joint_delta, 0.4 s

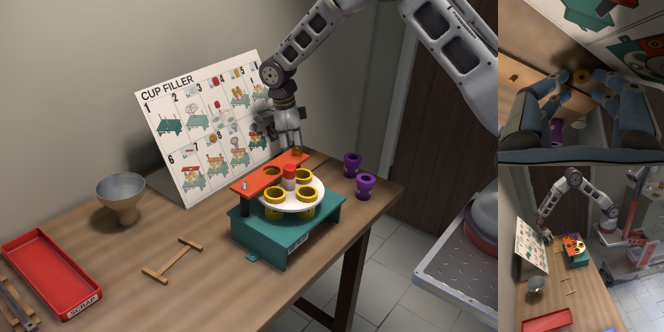R joints -1 44 95 -9 50 60, 853 -17 22, -16 -13 -98, 62 -79 0, 34, tips 19 -25 147, 18 25 147, -18 25 147, -18 -25 147. Torso joints 374. Base. Camera 236 836 657, 57 -61 -55, -74 -68 -1

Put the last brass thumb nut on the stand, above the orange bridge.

R500501500500499500488t500507500i500493500m500493500r500505500 B500500500
